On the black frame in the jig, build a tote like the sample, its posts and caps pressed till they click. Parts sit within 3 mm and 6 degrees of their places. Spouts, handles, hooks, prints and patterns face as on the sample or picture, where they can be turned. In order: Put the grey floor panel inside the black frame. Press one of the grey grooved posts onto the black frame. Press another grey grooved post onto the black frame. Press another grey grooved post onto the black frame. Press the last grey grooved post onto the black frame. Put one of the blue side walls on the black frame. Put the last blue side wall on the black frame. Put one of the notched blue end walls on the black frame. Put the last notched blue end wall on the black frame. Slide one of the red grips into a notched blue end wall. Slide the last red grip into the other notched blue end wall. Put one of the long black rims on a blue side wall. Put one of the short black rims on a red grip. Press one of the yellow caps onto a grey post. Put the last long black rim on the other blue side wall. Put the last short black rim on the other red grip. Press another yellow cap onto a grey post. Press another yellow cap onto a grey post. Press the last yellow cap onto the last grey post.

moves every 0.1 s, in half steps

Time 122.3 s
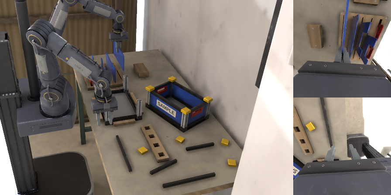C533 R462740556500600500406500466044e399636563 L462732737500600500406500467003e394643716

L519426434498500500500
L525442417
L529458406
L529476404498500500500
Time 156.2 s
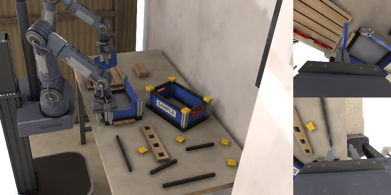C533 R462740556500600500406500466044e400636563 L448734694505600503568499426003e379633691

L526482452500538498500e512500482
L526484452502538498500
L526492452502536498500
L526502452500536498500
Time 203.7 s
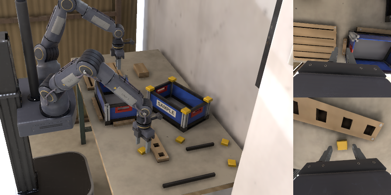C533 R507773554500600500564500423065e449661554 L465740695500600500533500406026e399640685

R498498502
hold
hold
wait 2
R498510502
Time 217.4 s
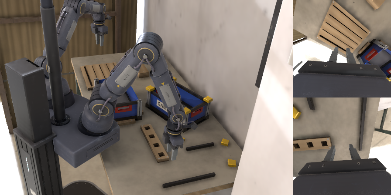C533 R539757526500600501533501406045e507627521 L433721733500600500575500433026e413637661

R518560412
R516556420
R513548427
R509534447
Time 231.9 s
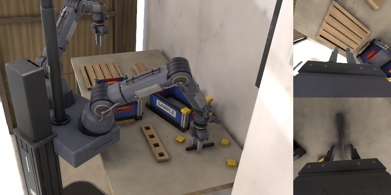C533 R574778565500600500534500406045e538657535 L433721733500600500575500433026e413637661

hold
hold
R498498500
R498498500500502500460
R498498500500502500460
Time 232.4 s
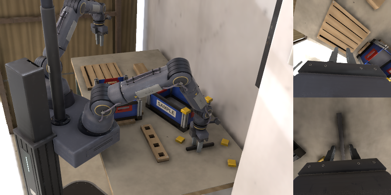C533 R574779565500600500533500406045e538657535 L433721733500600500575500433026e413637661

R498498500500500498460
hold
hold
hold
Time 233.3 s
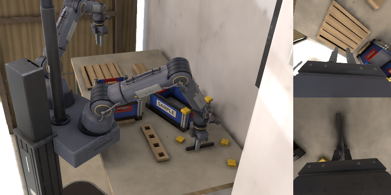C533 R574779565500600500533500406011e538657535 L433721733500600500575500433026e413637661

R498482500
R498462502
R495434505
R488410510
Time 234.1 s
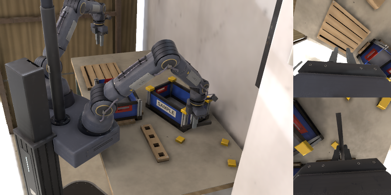C533 R566748573501600500533500406011e524638533 L433721733500600500575500433026e413637661

R438434557e459460512
R431446562500500500500e464468515
R428460565e474476517
R423472570e481484523
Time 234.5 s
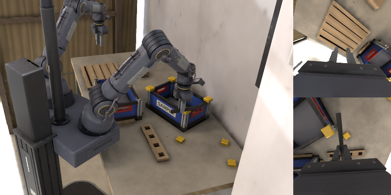C533 R550737587501600500533500406011e515630536 L433721733500600500575500433026e413637661

R423484568500500498500e488490528
R423490568
R420494572
R420500572
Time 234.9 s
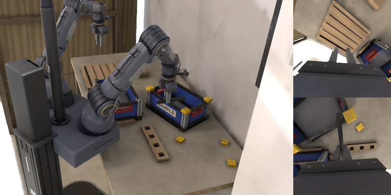C533 R533735603502600500533499406011e513628543 L433721733500600500575500433026e413637661

R420504572
R422504572502500498500
R423504570
R423504570
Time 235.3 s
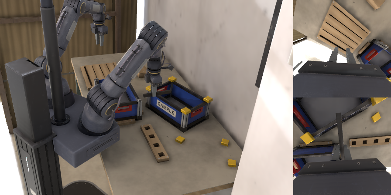C533 R516736619503600501533500406011e512629555 L433721733500600500575500433026e413637661

R422504572e495516568
R421506570500500498500e490518569
R421506570
R420504572
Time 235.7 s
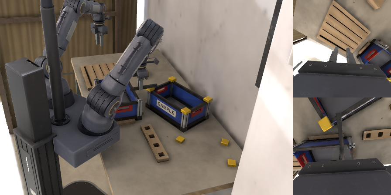C533 R499738635504600501533499406011e509632571 L433721733500600500575500433026e413637661

R423504568
R423506568
R423506570502500498500
R423506570e462530570
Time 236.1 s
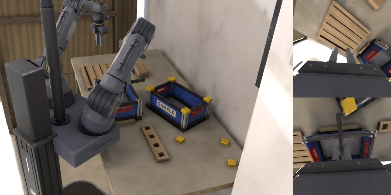C533 R481739651505600501533499406011e501636587 L433721733500600500575500433026e413637661

R420506572e460536567
R423506570e452538566
R423508568e447538563
R423508568502500498500e443542560
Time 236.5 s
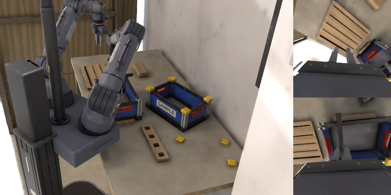C533 R464741667505600501533499406011e490645601 L433721733500600500575500433026e413637661

R433510562e447544553
R438512555
R458512536
R478512518
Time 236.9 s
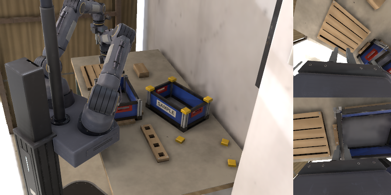C533 R452744678506600501533499406011e479653611 L433721733500600500575500433026e413637661

R495506505
hold
R501500496
hold
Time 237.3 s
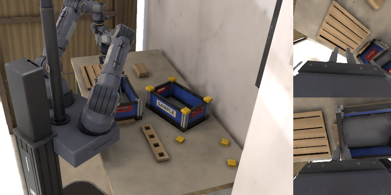C533 R452745678506600502533500406011e478654612 L433721733500600500575500433026e413637661

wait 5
R501496496
hold
R501498496
hold
hold
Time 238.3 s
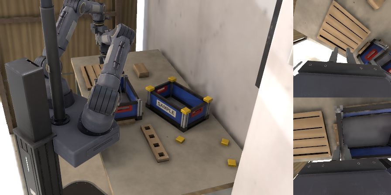C533 R452745678506600502533500406011e478654612 L433721733500600500575500433026e413637661

R501510496
R501520496
R500520498
R500514498
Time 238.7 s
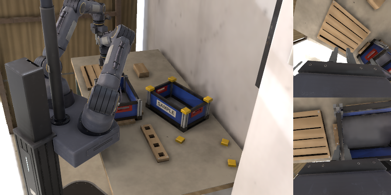C533 R452748678506600502533500406011e478656612 L433721733500600500575500433026e413637661

R497510495
R495508495
R496508497
R498512498499500504500
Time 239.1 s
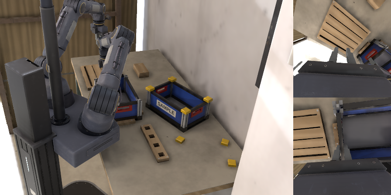C533 R452751678506600502533500406011e478657613 L433721733500600500575500433026e413637661

R501514496498500508500
R501512496498500508500
R500506498499500506500
hold
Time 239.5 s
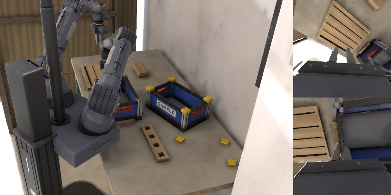C533 R452753678500600501533500406011e480659614 L433721733500600500575500433026e413637661

R501504496
hold
R501504496498500500540
R501504496498500500540
R501502496500500500540
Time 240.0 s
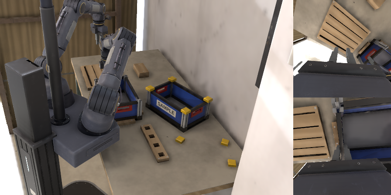C533 R452753678501600500533500406011e480659614 L433721733500600500575500433026e413637661

R501502496500500500540
R500498498500500500540
R500494498500500502531
R499490496
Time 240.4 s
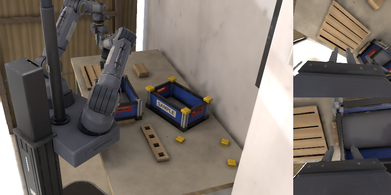C533 R452753678501600500533499406055e480659614 L433721733500600500575500433026e413637661

R501480496
R505466495500498498500
R528452481502496498500
R552446464500492500500e549460461
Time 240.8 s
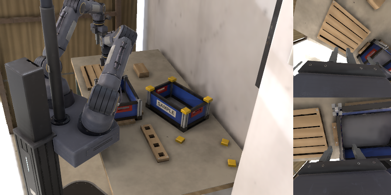C533 R454746676501600500534500406064e482654611 L433722733500600500575500433026e413637661

R571454451500490502500
R582464445500488500500
R585476443500488500500
R589482442500488500500
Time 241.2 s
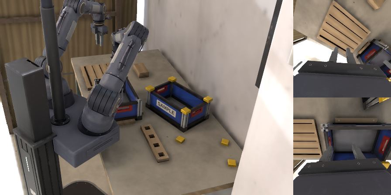C533 R471738666500600501542500409064e495645599 L433721733500600500575500433026e413637661

R589486442498488500500e558480444
R587488442498486500500e556484444
R589490440500486500500e551486441
R587492440500488500500e545488440
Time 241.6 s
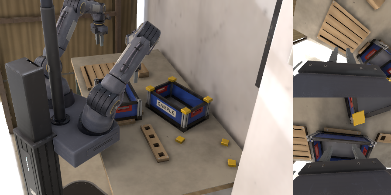C533 R489736655500600500550500414064e508640585 L433721733500600500575500433026e413637661

R587494442500488500500
R589496442500486500500
R591498441498486500500
R589498440498488500500
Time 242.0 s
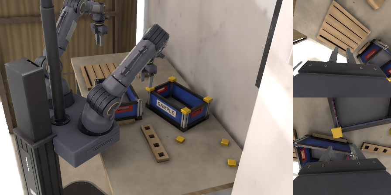C533 R511735641500600500560500420064e516638572 L433721733500600500575500433026e413637661

R589498440500488498500
R589498442500488498500e529504447
R589498442500488500500
R589500440500488500500
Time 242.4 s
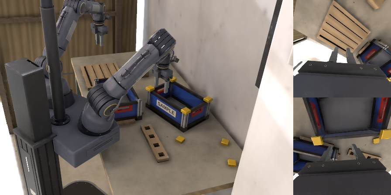C533 R528735630500600500566500425064e522638560 L433721733500600500575500433026e413637661

R587498442500486500500
R587498444500486500500
R589500442500488500500
R589502442500488498500
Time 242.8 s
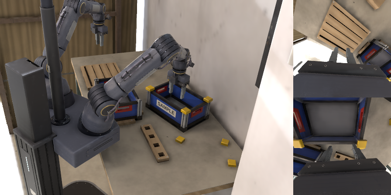C533 R551735616500600500574501433064e525640550 L433721733500600500575500433026e413637661

R587504444500486498500e524522470
R585506443498486500500e526528473
R587512442498488500500
R587514442500488500500
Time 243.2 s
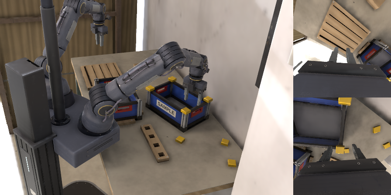C533 R568737605500600500580500440064e531645544 L433721733500600500575500433026e413637661

R587516444500488498500
R584522445500488498500
R582528445500488500500
R582536445500488500500
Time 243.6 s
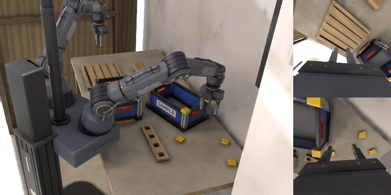C533 R590742591500600500586500449064e537654541 L433721733500600500575500433026e413637661

R575544450500488498500
R575554452500488498500
R563566460500490498500e532582502
R552578465500492498500
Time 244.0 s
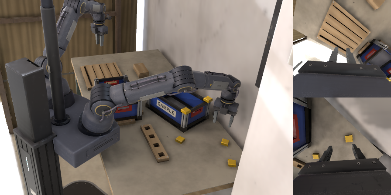C533 R606755581499600500590501456064e544670541 L433721733500600500575500433026e413637661

R536580474
R521574486500498498500
R510558492
R503532496
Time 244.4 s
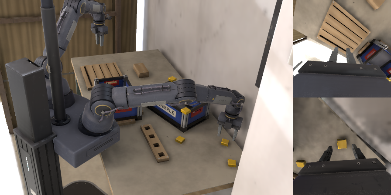C533 R612770577500600501591501458064e547684543 L433721733500600500575500433026e413637661

R498514500
hold
R498498500
hold
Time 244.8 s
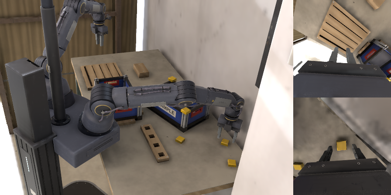C533 R612773577500600501591500458064e547685543 L433721733500600500575500433026e413637661

hold
R496498499500498500500
hold
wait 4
R496498501
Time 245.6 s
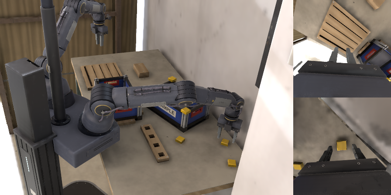C533 R612773577500600501591500459064e547685543 L433721733500600500575500433026e413637661

hold
R498496502
hold
hold
